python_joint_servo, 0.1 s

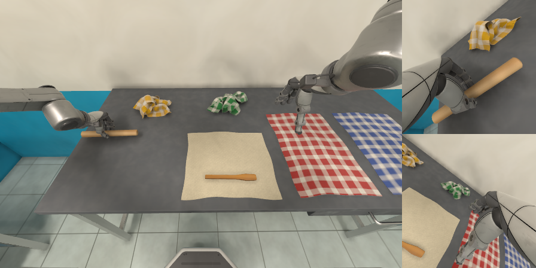R joints 55 74 -23 130 -108 97 -120, 483 -248 1082, 0 0 -100, 100 0 0, 104, tips 9 -10 133, 25 112 135, 7 113 135, -11 113 131. L joints 81 81 -107 95 -118 26 -124, 630 423 843, 4 0 -100, -100 -1 -4, 24, tips 15 -30 134, 25 -70 135, 7 -70 135, -11 -69 131. Torso joints 689. Base. Head 0 48. Camera 134 1 1386, 67 0 -75, 0 -100 0
right.servo_j([0.957, 1.294, -0.397, 2.275, -1.877, 1.697, -2.092])
right.gripper.move(0.104)
right.move_thumb(0.009, -0.010, 0.133)
right.move_index(0.025, 0.112, 0.135)
right.move_middle(0.007, 0.113, 0.135)
right.move_ring(-0.011, 0.113, 0.131)
left.servo_j([1.411, 1.414, -1.866, 1.650, -2.059, 0.449, -2.169])
left.gripper.move(0.024)
left.move_thumb(0.015, -0.030, 0.134)
left.move_index(0.025, -0.070, 0.135)
left.move_middle(0.007, -0.070, 0.135)
left.move_ring(-0.011, -0.069, 0.131)
torso.move(0.689)
base.move(0.000, 0.000, 0.000)
head.move(0.001, 0.838)

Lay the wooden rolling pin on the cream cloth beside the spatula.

right.servo_j([0.957, 1.295, -0.397, 2.275, -1.877, 1.697, -2.093])
left.servo_j([1.437, 1.433, -1.838, 1.728, -2.091, 0.519, -2.119])
left.gripper.move(0.009)
left.move_thumb(0.015, -0.044, 0.131)
left.move_index(0.024, -0.064, 0.133)
left.move_middle(0.007, -0.065, 0.134)
left.move_ring(-0.011, -0.068, 0.131)
head.move(-0.001, 0.837)
